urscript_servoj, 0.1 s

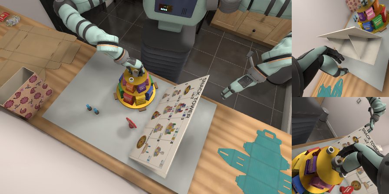R joints 67 63 -56 112 126 -73 -18, 420 -114 196, 2 1 -100, -8 100 1, 23, tips 13 21 104, 21 57 105, 6 56 106. L joints 69 94 -63 115 119 -54 4, 460 289 240, 0 0 -100, -71 71 0, 25, tips 12 -21 104, 20 -58 105, 5 -58 105. Torso joints 266. Base. Camera 831 -9 825, -43 -5 -90, -20 98 4
servoj([1.1661, 1.1027, -0.9784, 1.9598, 2.1932, -1.2666, -0.3146]) # right
rq_move(184) # right
set_thumb([0.013, 0.021, 0.104]) # right
set_index([0.021, 0.057, 0.105]) # right
set_middle([0.006, 0.056, 0.106]) # right
servoj([1.1968, 1.6493, -1.0910, 2.0147, 2.0736, -0.9391, 0.0758]) # left
rq_move(177) # left
set_thumb([0.012, -0.021, 0.104]) # left
set_index([0.020, -0.058, 0.105]) # left
set_middle([0.005, -0.058, 0.105]) # left
set_torso([0.266])
set_base([0.000, 0.000, 0.0000])

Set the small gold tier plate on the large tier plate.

servoj([1.1616, 1.0996, -0.9800, 1.9566, 2.1884, -1.2644, -0.3190]) # right
rq_move(230) # right
set_thumb([0.015, 0.042, 0.097]) # right
set_index([0.019, 0.047, 0.102]) # right
set_middle([0.005, 0.044, 0.101]) # right
set_middle([0.005, -0.059, 0.105]) # left
set_base([0.000, 0.000, 0.0002])
